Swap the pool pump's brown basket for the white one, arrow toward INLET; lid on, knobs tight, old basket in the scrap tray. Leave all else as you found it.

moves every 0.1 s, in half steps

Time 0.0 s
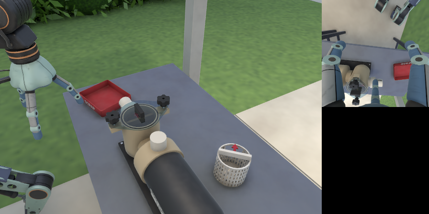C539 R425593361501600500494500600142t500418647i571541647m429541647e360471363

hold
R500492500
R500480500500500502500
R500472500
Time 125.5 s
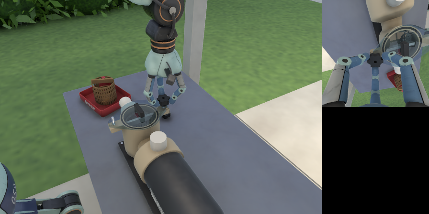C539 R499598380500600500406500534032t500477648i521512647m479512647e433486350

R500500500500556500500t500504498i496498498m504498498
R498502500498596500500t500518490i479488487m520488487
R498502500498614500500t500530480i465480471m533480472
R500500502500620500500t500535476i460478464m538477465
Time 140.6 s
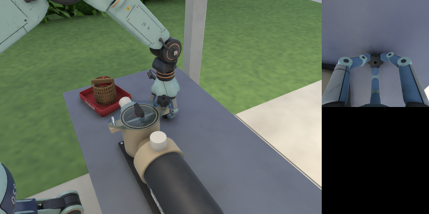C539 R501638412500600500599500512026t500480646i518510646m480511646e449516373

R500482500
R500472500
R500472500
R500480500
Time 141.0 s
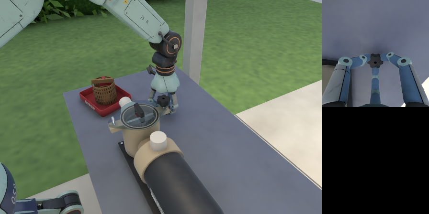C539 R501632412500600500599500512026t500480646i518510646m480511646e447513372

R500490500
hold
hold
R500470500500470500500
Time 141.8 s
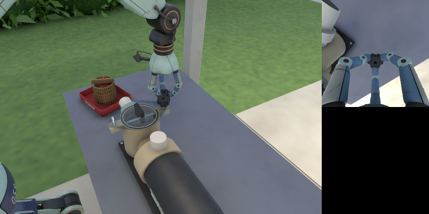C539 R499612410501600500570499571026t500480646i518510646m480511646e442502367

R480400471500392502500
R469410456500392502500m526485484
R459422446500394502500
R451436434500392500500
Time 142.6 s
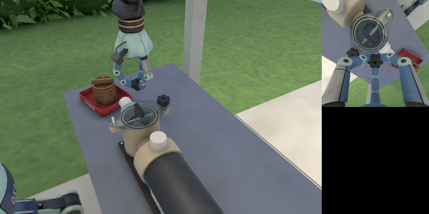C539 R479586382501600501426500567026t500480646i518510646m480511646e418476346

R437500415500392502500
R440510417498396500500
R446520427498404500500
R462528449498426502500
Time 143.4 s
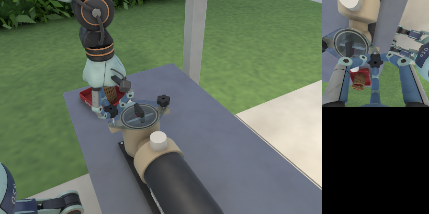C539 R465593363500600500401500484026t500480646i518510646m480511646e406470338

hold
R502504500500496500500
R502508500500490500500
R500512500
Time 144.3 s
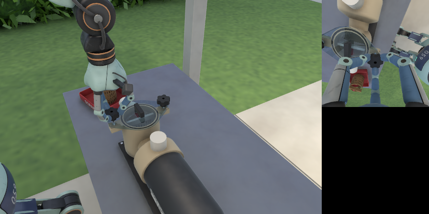C539 R466595363500600500402500480026t500480646i518510646m480511646e408471339

R500504500500498500500
R500510500
R500512500
R500512500t499519491i476488486m526484483
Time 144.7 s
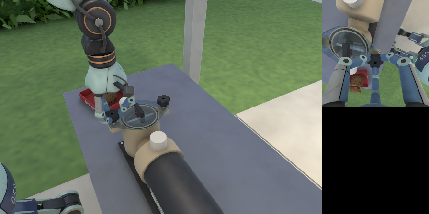C539 R466597363500600500402500479026t500480646i518510646m480511646e409471339

hold
hold
hold
R500504502500514500500t499528484i466482475m535479472
R498504502500536498500t499532479i461479467m540476464
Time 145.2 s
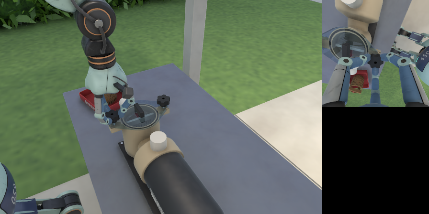C539 R466597363500600500402500481026t500480646i518511646m481511646e410471339

R498502502500572500500t499533479
R498502502500602500500t499532479i460479466
R500502502500618500500t499532479
R500502502500622500500
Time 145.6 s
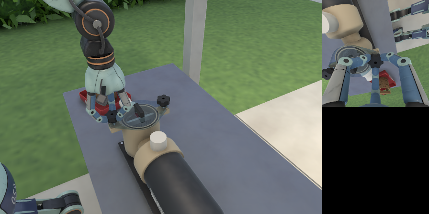C539 R465597363501600500413501549025t500481645i518510645m481511645e409471339

R499502504500620502500
R501502504500620502500
R502502502500620500500
R502502502500622500500
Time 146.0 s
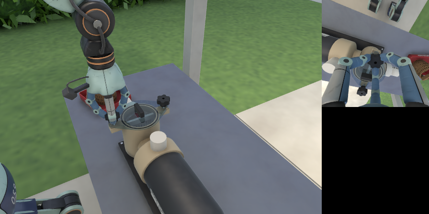C539 R465598363500600500484500599025t500481645i518510645m481511645e409471339

R502502502500620500500
R502502502500620500500t499532479i460481467m540475464
R504502501500620500500
R504502501500620500500
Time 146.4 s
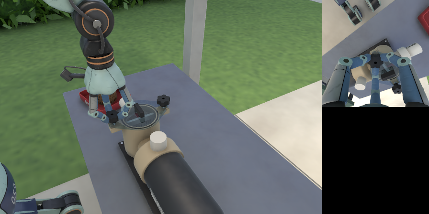C539 R465598363500600500567500574025t500481645i518510645m481511645e409471339

R504502501500620500500
R502502498500618500500
R502502498500620500500
R502502498500620500500
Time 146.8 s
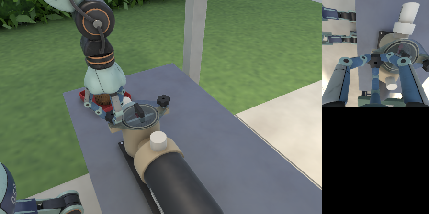C539 R465598363500600500600500506025t500481645i518510645m481511645e410471339

R502502498500622500500
R500502498500620500500
R501502496500620500500
R501502496500622500500
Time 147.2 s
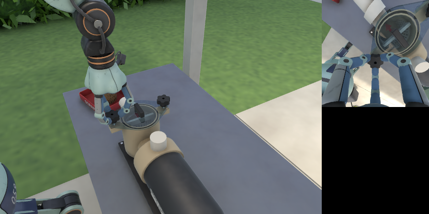C539 R465598363501600501558500419025t500480645i518510645m481511645e410471339

R498502498498622500500
R498502498498622502500
R498502498500622500500
R497502497500620500500
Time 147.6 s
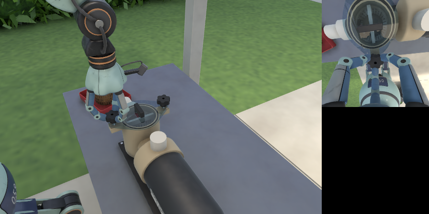C539 R466598363501600500471500404025t500481645i517510645m480511645e410472339

R496502499500612500500
R498502500500602500500
R498502500500562500500
hold
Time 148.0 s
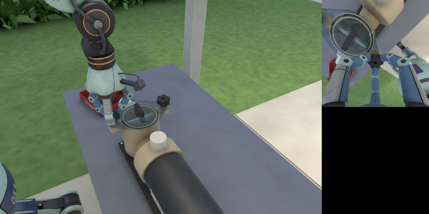C539 R466598363501600500419501442025t500481645i517510645m481511645e410471339

R498502502
hold
Rt499525486i468484478m533480476
R498500502t500509496i488494494m513492494
R498498502t500499500i501500500m499500500
R498498502500498502500t500497500i502501500m498501500
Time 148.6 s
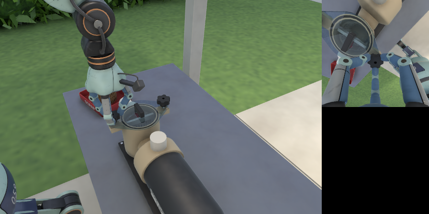C539 R466598363501600500417501445027t500480646i518511646m480511646e409471339

R498500502500488500500t500496500i503502500m496502500
R498500502500446500500t500489500i508505500m491505500
R498500500500404500500t500488500i510506500m493505500
R500500500500386500500t500493501i507504501m495503501
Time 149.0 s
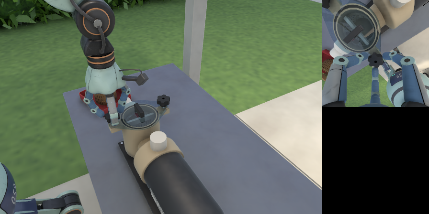C539 R465597363500600500444500417045t500469646i526515646m473515646e409471339

R500500500500382500500
R500500500500382500500i500500501
R500500500500380500500
R500500500500378500500
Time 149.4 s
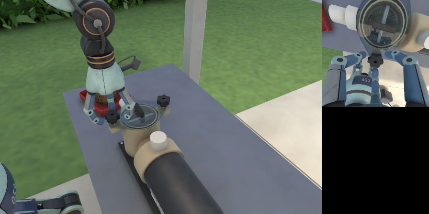C539 R465597363501600500529500404050t500467647i529517647m471516647e409471339

R500500500500380500500
R500500500500382502500
R500500500500380502500
R500500500502382500500
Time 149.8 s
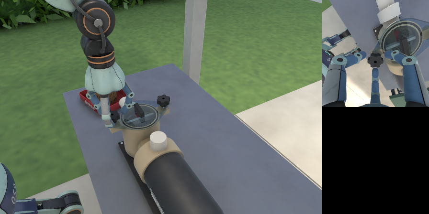C539 R465597363500600500593500464050t500467647i529517647m471516647e409471339

R500500500502382500500
R500500498500382500500
R500500500500382500500
R500500500500382500500
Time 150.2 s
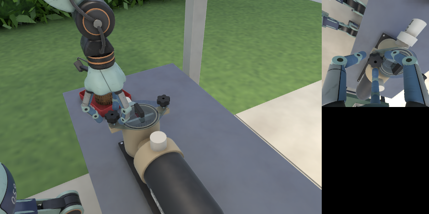C539 R465597363500600500586499550050t500467647i529517647m471516647e409471339

R500500500500382500500
R500500500500382500500
R500500500500380500500
R500500500500382500500
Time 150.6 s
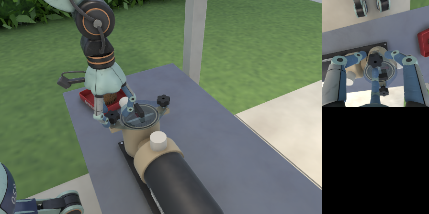C539 R465597363500600500516500599050t500467647i529517647m471516647e409471339

R500500500500380500500
R500500500500380500500
R500500500500386500500
R500500500500406500500
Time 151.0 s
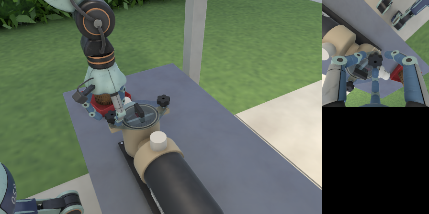C539 R465597363500600500434500575050t500467647i529517647m471516647e409471339

R500500500500430500500
R500500500500464500500
R500500500500488500500
hold
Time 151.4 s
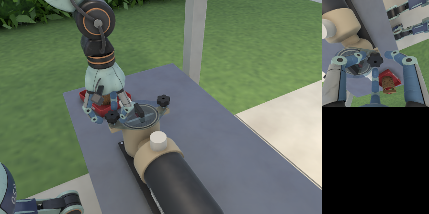C539 R465597363500600500413500549050t500467647i529517647m471516647e409471339

hold
R500500500500502500500t500512500i489493500m511494500
R500500500500504500500
R500500500500506500500t500513500i488493500m511494500
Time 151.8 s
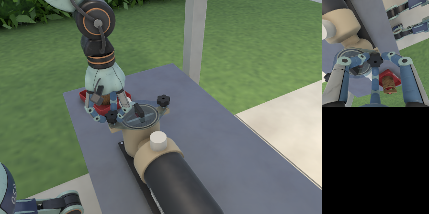C539 R465597363500600500414500551031t500477647i521511647m479512647e409471339

R500500500500518500500t500504498i494497497m505497498
R500500500500558500500t500515493i481489489m518489490
R500500500500598500500t500526484i468482476m531482477
R500500500500614500500t500532479i462479467m538478468
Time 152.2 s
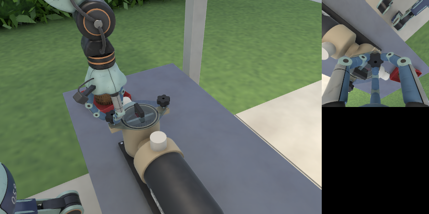C539 R465598363500600500450500586026t500479646i519510646m481510646e410471339

R500498500500620500500t500534477i460477464m539477465
R500498500498620500500t500533478i460477464m539478466
R500498500498618500500
R500496500500618500500
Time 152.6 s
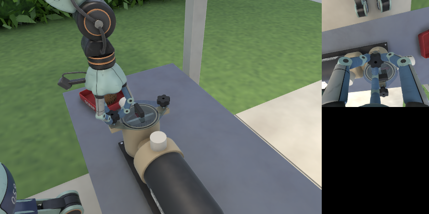C539 R465598363500600500525500597025t500480645i518511646m482510645e410472339

R500496500500620500500
R500498502500618500500
R500498502500618500500
R500496500500618500500
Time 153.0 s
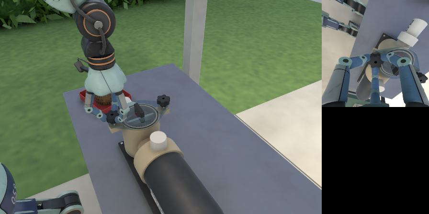C539 R465598363500600500595500530025t500480645i518511646m482510645e410472339

R500498500498620500500
R500498502498620500500
R502496500500618500500
R502498500500620500500
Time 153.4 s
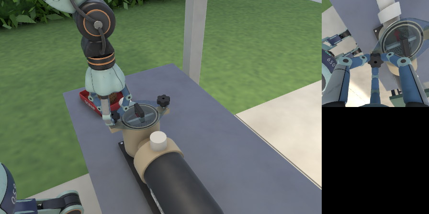C539 R465598363500600500589500454025t500480645i518510646m482510645e410472339

R502498500498620500500
R502498500498620500500
R502498500500618500500
R502498500500620498500
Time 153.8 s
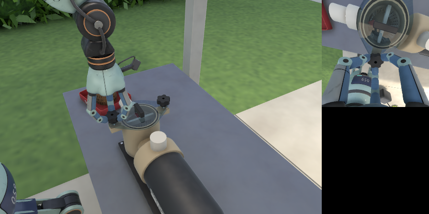C539 R465598363500600500509500400025t500480645i518511646m481510645e410472340

R502498498498622500500
R500498498500620500500
R500498498500614500500i461476464m540480466
R500498498500592500500
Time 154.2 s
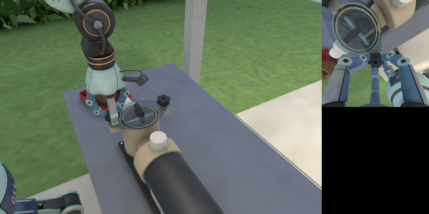C539 R465598363500600500430500429025t500480645i518510646m482510645e410472339

R500498498500564500500
R500496498500534500500
hold
hold
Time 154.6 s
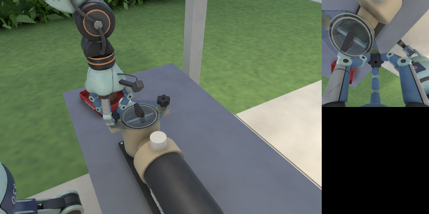C539 R465598363500600500416501446026t500480645i519510646m482511645e410472339

Rt500526485i467480476m532483477
Rt500509496i487492494m512493494
R500498498500496500500t500499500i501500500m499500500
R500498498500484500500t500497500i502501500m498501500
R500498498500444500500t500496500i504502500m497502500
R500500500500404500500t500490500i509505500m492506500
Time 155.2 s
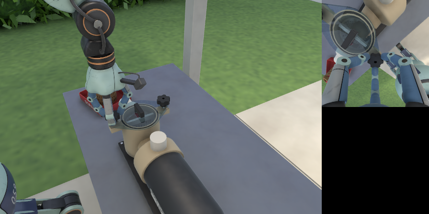C539 R465598363500600500428500431032t500476646i521512646m478512646e410471339

R500500500500386500500i509505500m491506500
R500500500500382500500t500494501i506504500m494504500
R500500500500380500500
R500500500500380500500
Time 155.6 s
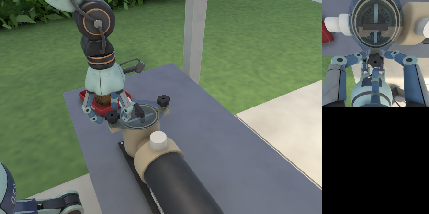C539 R465598363501600500496500400050t500468646i529516647m471517646e410471339

R500500500500382500500
R500500500500382502500t500499500
R500500500500382502500
R500500500502380500500
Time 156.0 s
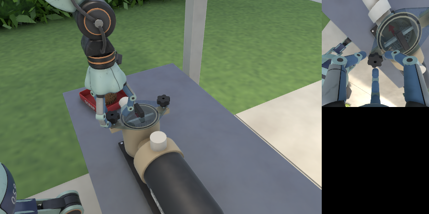C539 R465598363500600500582500443051t500467647i529517647m471517646e410472339

R500500500502380500500
R500500500500380500500
R500500500500380500500
R500500500500384500500
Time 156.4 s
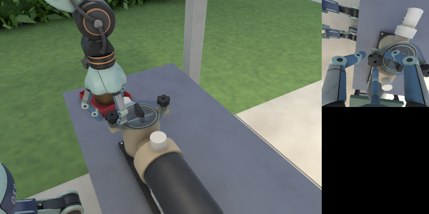C539 R465598363500600500595500530051t500467647i529517647m471517646e410471339

R500500500500382500500
R500500500500380500500
R500500500500382500500
R500500500500380500500
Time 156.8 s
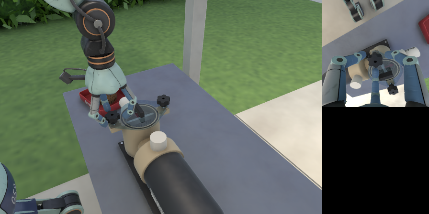C539 R465598363501600500538500593051t500467647i529517647m471517646e410471339

R500500500500380500500
R500500500500380500500
R500500500500380500500
R500500500500384500500
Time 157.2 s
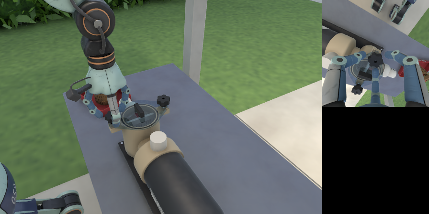C539 R465598363500600500451500587051t500467647i529517647m471517646e410471339

R500500500500392500500
R500500500500412500500
R500500500500450500500
R500500500500484500500
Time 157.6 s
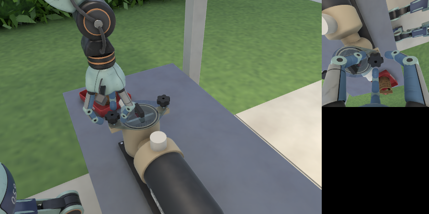C539 R465598363500600500409500541051t500467647i529517647m471517646e410471339

hold
R500500500500500500500
hold
Rt500506500i495497500m504497500
R498500500t500512500i490494500m509494500
R498500498500502500500t500512500i490494500m509494500
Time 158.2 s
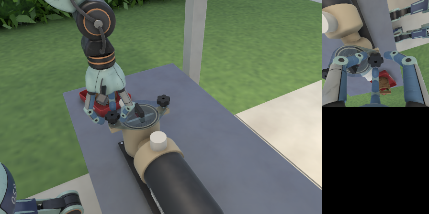C539 R465598363500600500408500540042t500472647i525515647m474515646e410471339

R500500498500506500500t500512500i490494500m510495500
R500500500500518500500t500501499i496498499m505498500
R498500502500556500500t500510494i488493493m511494494
R498502502498596500500t500524486i471484480m527484481
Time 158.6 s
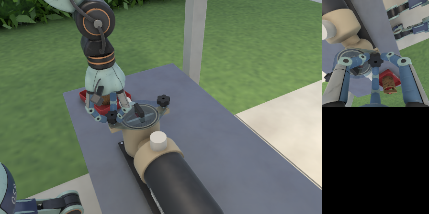C539 R465597363500600500413500550030t500477647i520511647m480512647e409471339

R500502500498616500500t500536477i460479465m538477466
R500498500500618500500
R500498500500618500500t500533478
R500498500500620500500i461481467
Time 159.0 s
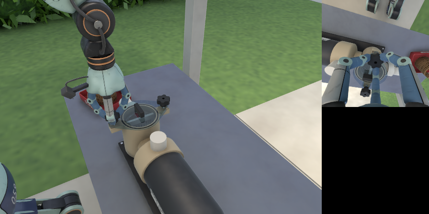C539 R465598363500600500492500600025t500480645i519509645m482512645e410472339

R500498502500622500500m536476468
R502498502500618500500
R502498500500616500500
R502498500500618500500
